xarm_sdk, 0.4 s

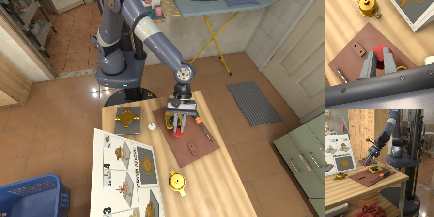R 518 410 954, 61 -2 -79, -4 -100 0, 17. Base. Camera 774 362 1507, -53 -4 -84, -7 100 0
arm.set_servo_cartesian([517.8, 409.5, 954.2, 179.8, -37.7, -2.0])
arm.set_gripper_position(132)
base.move(0.0, 0.0, 0.0)

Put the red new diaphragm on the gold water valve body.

arm.set_servo_cartesian([490.0, 312.4, 955.0, 179.8, -37.7, -2.9])
arm.set_gripper_position(109)
